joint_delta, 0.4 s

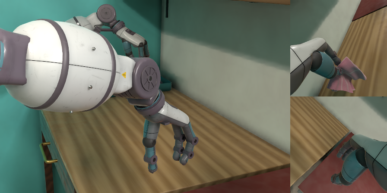R joints 41 79 -52 110 64 -38 15, 579 -438 140, 0 0 -100, 94 35 -1, 62, tips 21 17 154, 30 99 155, 6 99 154. L joints 34 24 0 99 46 -81 -35, 731 297 199, 19 1 -98, -74 66 -13, 0, tips 21 -50 154, 30 -67 155, 4 -59 153. Torso joints 553. Base. Camera 288 -1158 543, 30 91 -30, 95 -31 1

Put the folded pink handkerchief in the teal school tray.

R500500500500500500500501t500500500i500500500m500500500 L530503548418446574536500t505460481i499527487m503511494 B500500500
